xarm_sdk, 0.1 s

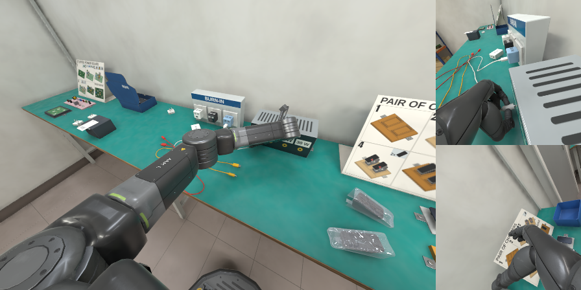R 537 -290 432, 86 45 -24, 41 -89 -19, 96, tips 15 -12 123, 21 106 124, 4 106 125, -13 107 122, -28 104 102. L 671 153 29, 45 6 -89, 15 -99 1, 0, tips 16 -35 106, 19 -56 108, 6 -45 63, -10 -43 56, -22 -41 51. Base. Head 28 37. Camera 127 40 506, 63 38 -68, 47 -88 -6
right.set_servo_cartesian([537.0, -289.9, 431.8, -142.4, -72.4, -11.5])
right.set_gripper_position(850)
right.move_thumb(14.9, -12.0, 123.1)
right.move_index(21.1, 105.7, 124.2)
right.move_middle(3.9, 106.3, 125.3)
right.move_ring(-12.6, 106.7, 121.6)
right.move_little(-28.2, 104.4, 102.2)
left.set_servo_cartesian([670.8, 152.8, 29.0, 179.6, -27.2, 8.7])
left.set_gripper_position(0)
left.move_thumb(15.8, -35.3, 105.7)
left.move_index(18.6, -55.5, 107.8)
left.move_middle(6.4, -45.0, 62.6)
left.move_ring(-10.1, -43.1, 55.9)
left.move_little(-21.7, -41.3, 51.2)
base.move(0.0, 0.0, 0.0)
head.move(28.3, 36.7)

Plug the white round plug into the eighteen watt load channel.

right.set_servo_cartesian([537.7, -290.1, 431.5, -142.5, -72.3, -11.4])
left.set_servo_cartesian([676.0, 153.2, 32.7, 180.7, -22.1, 10.2])
left.set_gripper_position(3)
left.move_thumb(21.0, -53.1, 95.7)
left.move_index(22.8, -37.9, 95.8)
left.move_ring(-10.4, -42.5, 56.0)
left.move_little(-21.0, -40.4, 52.0)
base.move(0.1, 0.0, 0.0)
